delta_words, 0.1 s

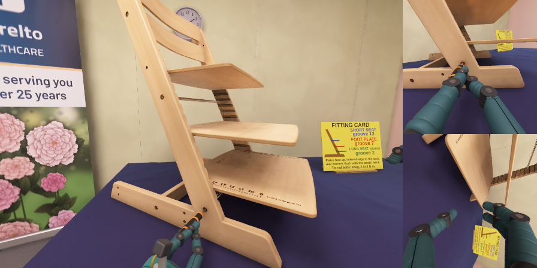R 389 121 292, -25 49 83, -16 -87 47, 46, tips 0 -32 145, 12 31 147, -12 31 146. L -10 273 323, 44 0 90, 89 11 -44, 0, tips 0 -10 146, 12 -11 156, -12 -36 157. Base. Head 0 9. Camera 361, 0 15 99, 100 0 0

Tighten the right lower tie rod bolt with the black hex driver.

R down 1 away 1 tipaway 0t500500500i500500500m500500500 L right 1 down 2 away 4 tipaway 3 tipleft 5t500472477i500478501m500566479 B500500500
